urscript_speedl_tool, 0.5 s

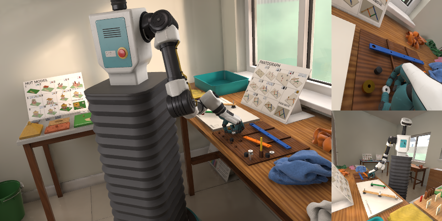R 266 625 1282, 0 100 0, 96 0 -27, 7, tips 18 31 106, 19 61 108, 7 44 68, -10 41 61, -22 40 55. Base. Camera 634, -4 34 94, 99 12 0

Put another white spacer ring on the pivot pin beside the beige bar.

speedl(in_tool([0.000, 0.001, -0.031, 0.00, 0.00, 0.00]), a=5)
rq_move(243)
set_thumb([0.000, 0.000, 0.000])
set_index([0.000, 0.000, 0.000])
set_middle([0.000, 0.000, 0.000])
set_ring([0.000, 0.000, 0.000])
set_little([0.000, 0.000, 0.000])
set_base([0.000, 0.000, 0.000])
